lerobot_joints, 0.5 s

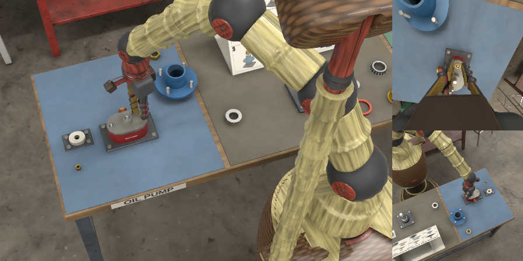R joints -32 30 28 83 0 38 112, 558 328 92, 0 0 -100, -98 -17 0, 20. Torso joints 348. Camera -410 563 1517, 50 -21 -84, -37 -93 1
{"j1.pos": -31.8, "j2.pos": 30.3, "j3.pos": 28.2, "j4.pos": 83.0, "j5.pos": 0.0, "j6.pos": 38.3, "j7.pos": 111.7, "grip.pos": 16, "t1.pos": 348.3}

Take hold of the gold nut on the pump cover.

{"j1.pos": -31.7, "j2.pos": 29.4, "j3.pos": 28.4, "j4.pos": 83.2, "j5.pos": 0.3, "j6.pos": 38.5, "j7.pos": 41.4, "grip.pos": 16, "t1.pos": 348.3}
